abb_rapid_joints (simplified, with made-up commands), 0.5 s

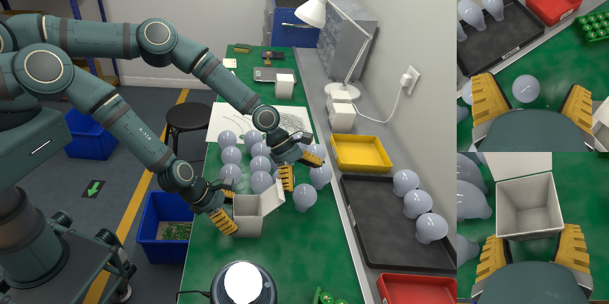R joints -56 104 -47 69 -27 -13 75, 647 207 801, 66 25 -71, 36 -93 0, 71. L joints 35 78 33 50 -22 16 -57, 805 334 875, 70 -24 -67, -43 -89 -13, 87. Torso joints 192. Camera 805 -264 1430, -27 72 -64, 93 36 2
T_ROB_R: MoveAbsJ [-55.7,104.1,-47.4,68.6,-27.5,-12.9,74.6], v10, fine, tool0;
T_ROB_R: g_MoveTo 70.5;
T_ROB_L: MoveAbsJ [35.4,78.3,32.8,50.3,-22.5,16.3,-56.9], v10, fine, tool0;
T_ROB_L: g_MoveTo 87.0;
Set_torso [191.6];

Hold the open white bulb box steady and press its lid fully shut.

T_ROB_R: MoveAbsJ [-55.8,104.1,-47.4,68.7,-27.4,-12.9,74.6], v10, fine, tool0;
T_ROB_R: g_MoveTo 66.3;
T_ROB_L: MoveAbsJ [34.4,79.9,32.9,48.7,-22.5,15.8,-56.9], v30, fine, tool0;
